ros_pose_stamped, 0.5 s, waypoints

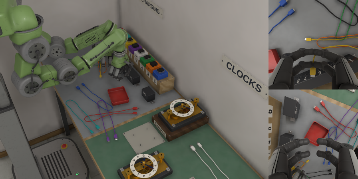R 491 -139 951, 0 0 -100, -94 -34 0, 16, tips 18 -16 131, 18 16 131, -18 16 130, -18 -16 131. L 506 83 879, -11 6 -99, 43 90 1, 0, tips 18 4 131, 18 -5 131, -18 -7 129, -18 7 129. Base. Camera -36 -1227 1966, 36 64 -68, 87 -49 -1
right_pose: {position: {x: 0.4906, y: -0.1393, z: 0.9508}, orientation: {x: -0.818, y: 0.575, z: 0.000, w: 0.002}}
right_gripper: {position: 0.0165}
right_thumb: {thumb_x: 0.0184, thumb_y: -0.0162, thumb_z: 0.1309}
right_index: {index_x: 0.0184, index_y: 0.0162, index_z: 0.1306}
right_middle: {middle_x: -0.0184, middle_y: 0.0160, middle_z: 0.1305}
right_ring: {ring_x: -0.0184, ring_y: -0.0162, ring_z: 0.1306}
left_pose: {position: {x: 0.5058, y: 0.0832, z: 0.8792}, orientation: {x: -0.221, y: -0.973, z: -0.018, w: 0.062}}
left_gripper: {position: 0.0000}
left_thumb: {thumb_x: 0.0184, thumb_y: 0.0043, thumb_z: 0.1307}
left_index: {index_x: 0.0184, index_y: -0.0046, index_z: 0.1314}
left_middle: {middle_x: -0.0184, middle_y: -0.0071, middle_z: 0.1293}
left_ring: {ring_x: -0.0184, ring_y: 0.0070, ring_z: 0.1293}
base: {forward: 0.0000, left: 0.0000, turn_left: 0.000}

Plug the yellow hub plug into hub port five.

right_pose: {position: {x: 0.4908, y: -0.1394, z: 0.9506}, orientation: {x: -0.818, y: 0.575, z: 0.000, w: 0.002}}
right_gripper: {position: 0.0166}
right_index: {index_x: 0.0184, index_y: 0.0168, index_z: 0.1307}
right_middle: {middle_x: -0.0184, middle_y: 0.0155, middle_z: 0.1307}
right_ring: {ring_x: -0.0184, ring_y: -0.0168, ring_z: 0.1307}
left_pose: {position: {x: 0.5215, y: 0.0730, z: 0.8335}, orientation: {x: 0.000, y: -0.998, z: -0.002, w: 0.058}}
left_thumb: {thumb_x: 0.0184, thumb_y: -0.0187, thumb_z: 0.1092}
left_index: {index_x: 0.0184, index_y: 0.0304, index_z: 0.0954}
left_middle: {middle_x: -0.0184, middle_y: 0.0234, middle_z: 0.1008}
left_ring: {ring_x: -0.0184, ring_y: -0.0240, ring_z: 0.0998}
base: {forward: 0.0001, left: 0.0000, turn_left: 0.000}
